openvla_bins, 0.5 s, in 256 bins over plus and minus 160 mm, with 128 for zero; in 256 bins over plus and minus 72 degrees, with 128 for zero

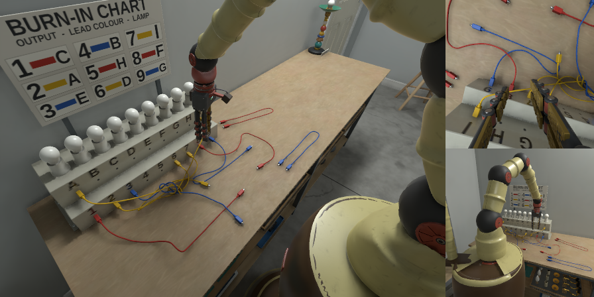R -66 -65 835, -4 71 70, -35 65 -68, 44. Base. Camera 688, 2 -71 -70

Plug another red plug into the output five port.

200 74 186 129 100 100 84 128 128 128
